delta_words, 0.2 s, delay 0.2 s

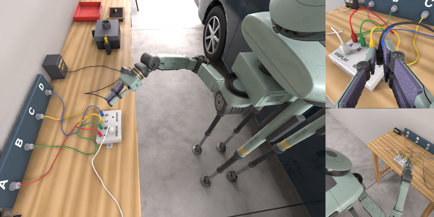R -199 555 434, -66 34 -67, -70 5 72, 11. Base. Camera 1532, 4 81 58, 100 -4 0

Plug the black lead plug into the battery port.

R right 11 down 18 near 36 tipnear 5 ccw 4 tipleft 9 close 11 B500500500
